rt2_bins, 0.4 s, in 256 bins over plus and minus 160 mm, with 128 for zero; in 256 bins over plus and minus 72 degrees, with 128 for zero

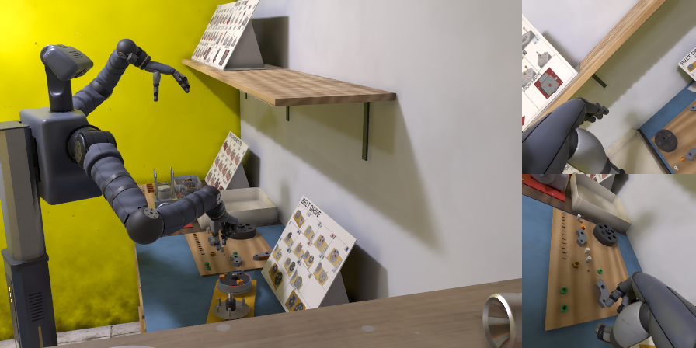R 435 -306 913, 0 0 -100, 84 54 0, 16, tips 15 25 124, 15 68 125, 6 44 74, -10 40 66, -22 39 60. L 469 70 1373, 25 -5 -97, -85 46 -24, 96, tips 15 12 123, 21 -106 124, 4 -106 125, -13 -107 122, -28 -104 102. Camera -460 -1789 1609, 56 79 -26, 81 -58 -1

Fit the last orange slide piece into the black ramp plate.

0 169 200 128 127 128 112 212 128 128 128 128 128 128 128 128 128 128 128 128 128 128 128 128 128 128 128 128 128 0 128 128 128 128 128 128 128 128 128 128 128 128 128 128 128
